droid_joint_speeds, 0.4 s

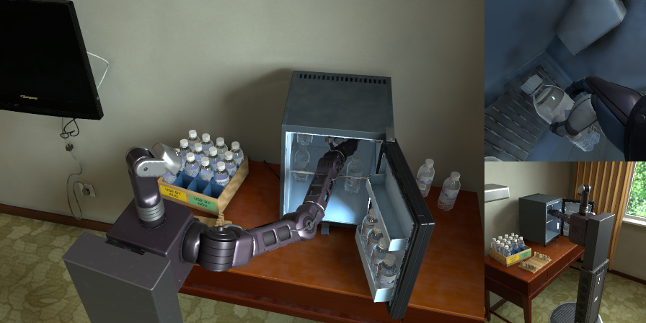R joints 58 30 -28 49 16 -17 109, 779 -329 338, 87 48 -12, 49 -87 0, 51, tips 13 9 104, 20 72 105, 5 73 105, -8 33 53, -18 33 48. Torso joints 699. Base. Camera -616 -550 1425, 69 30 -66, 38 -93 -3

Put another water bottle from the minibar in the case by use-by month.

[-0.19, 0.17, 0.03, 0.43, -0.07, -0.20, 0.18, 0.55, 0.000, 0.000, 0.000, 0.000, -0.005, 0.000, 0.000, -0.004, 0.000, 0.000, 0.000, -0.006, 0.002, 0.000, -0.004, 0.000, 0.000, 0.000, 0.000]
